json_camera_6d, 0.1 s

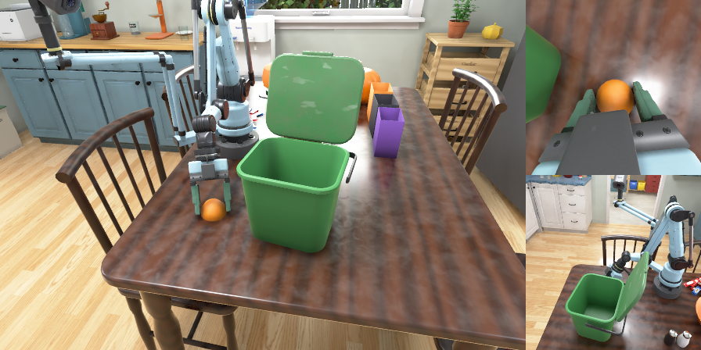R -128 84 841, 9 99 6, -99 10 -10, 67. Camera 1296, -3 -84 -54
{"arm": {"position": [-0.128, 0.084, 0.841], "rotation": [0.106, 0.047, -0.993, -0.990, 0.099, -0.101], "gripper": 0.067}}

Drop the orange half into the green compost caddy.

{"arm": {"position": [-0.128, 0.084, 0.840], "rotation": [0.106, 0.049, -0.993, -0.990, 0.100, -0.101], "gripper": 0.060}}
